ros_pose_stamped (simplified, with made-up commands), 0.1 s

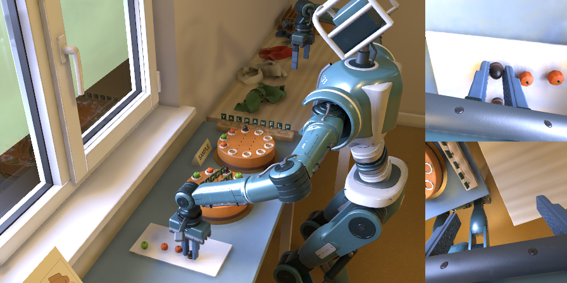R 339 -319 304, 0 0 -100, 0 -100 0, 110. L 309 565 28, 1 0 -100, 100 0 1, 21. Base. Camera -308 1497 1070, 43 -74 -51, -87 -50 -1
right_pose: {position: {x: 0.3385, y: -0.3189, z: 0.3042}, orientation: {x: -1.000, y: 0.000, z: 0.000, w: 0.000}}
right_gripper: {position: 0.1100}
left_pose: {position: {x: 0.3089, y: 0.5650, z: 0.0280}, orientation: {x: 0.706, y: 0.708, z: 0.004, w: 0.005}}
left_gripper: {position: 0.0207}
base: {forward: 0.0000, left: 0.0000, turn_left: 0.000}

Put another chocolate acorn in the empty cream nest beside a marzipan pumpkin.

right_pose: {position: {x: 0.3384, y: -0.3190, z: 0.3042}, orientation: {x: -1.000, y: 0.000, z: 0.000, w: 0.000}}
left_pose: {position: {x: 0.3091, y: 0.5640, z: 0.0480}, orientation: {x: 0.706, y: 0.708, z: 0.004, w: 0.006}}
left_gripper: {position: 0.0187}
